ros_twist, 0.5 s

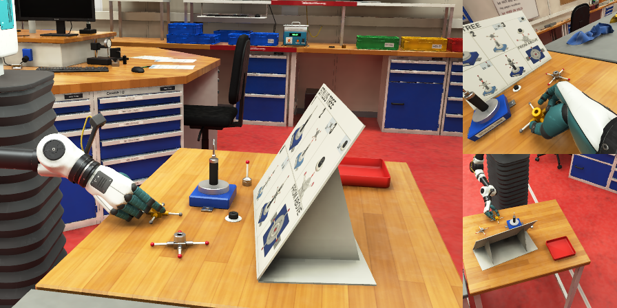R 479 -355 27, 70 40 -60, 50 -87 0, 25, tips 15 19 125, 15 74 126, 6 44 74, -10 41 64, -22 39 59. Base. Camera 619 -1398 437, 2 96 -28, 100 -1 2

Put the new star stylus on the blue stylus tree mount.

twist: {linear: {x: 0.038, y: -0.092, z: 0.080}, angular: {x: 0.00, y: 0.00, z: 0.22}}
gripper: {position: 0.025}
thumb: {thumb_x: 0.000, thumb_y: 0.000, thumb_z: 0.000}
index: {index_x: 0.000, index_y: 0.000, index_z: 0.000}
middle: {middle_x: 0.000, middle_y: 0.000, middle_z: 0.000}
ring: {ring_x: 0.000, ring_y: -0.002, ring_z: 0.003}
little: {little_x: 0.000, little_y: 0.000, little_z: 0.000}
cmd_vel: {linear: {x: 0.000, y: 0.000}, angular: {z: 0.000}}
